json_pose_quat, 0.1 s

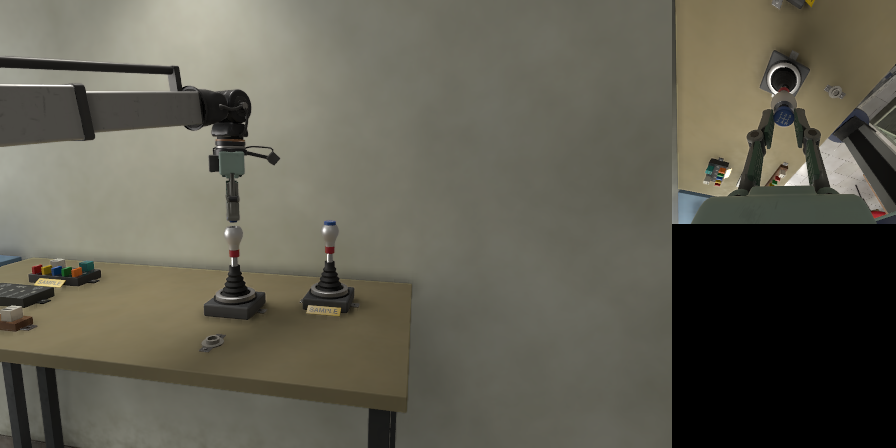R 884 -160 229, 0 0 -100, -80 -60 0, 26. Camera 108 -690 368, 92 34 -18, 35 -94 1
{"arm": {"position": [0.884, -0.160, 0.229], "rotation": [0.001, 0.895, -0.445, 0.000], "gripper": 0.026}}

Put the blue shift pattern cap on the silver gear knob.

{"arm": {"position": [0.884, -0.160, 0.228], "rotation": [0.001, 0.986, -0.169, 0.000], "gripper": 0.016}}
